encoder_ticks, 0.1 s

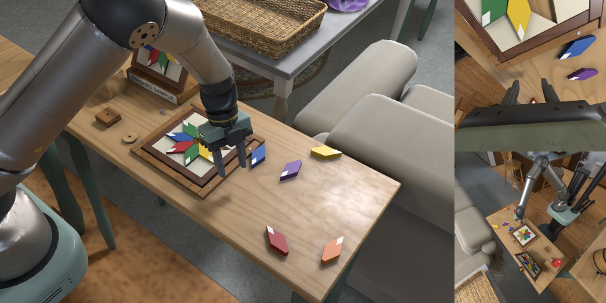R joints 39 41 35 112 -55 51 -38, 483 -160 72, -10 -28 -95, 94 -34 0, 46. Torso joints 525. Base. Camera -35 -566 809, 54 44 -72, 63 -78 0
2496,2519,2444,3325,1420,2626,1612,46,525,0,0,2048

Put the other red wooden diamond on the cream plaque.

2563,2504,2435,3354,1373,2580,1529,46,526,0,0,2048
